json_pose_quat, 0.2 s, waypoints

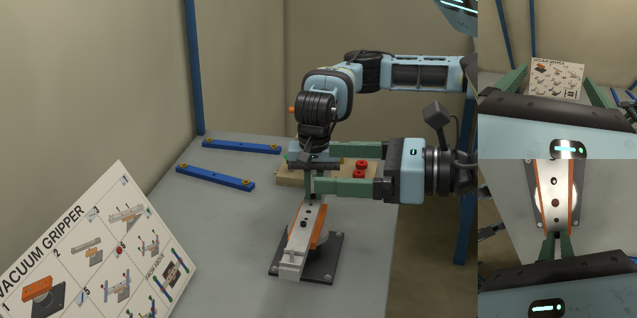R 501 -39 134, 0 0 -100, 100 1 0, 12. L 472 370 437, 98 -15 -8, -16 -98 -9, 110. Base. Camera 487 1050 825, 14 -86 -48, -99 -14 -5
{"right": {"position": [0.501, -0.039, 0.134], "rotation": [0.000, 0.705, 0.710, 0.000], "gripper": 0.012}, "left": {"position": [0.472, 0.370, 0.437], "rotation": [0.021, 0.728, -0.092, 0.679], "gripper": 0.110}, "base": [0.000, 0.000, 0.000]}

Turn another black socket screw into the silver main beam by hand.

{"right": {"position": [0.502, -0.039, 0.134], "gripper": 0.022}}
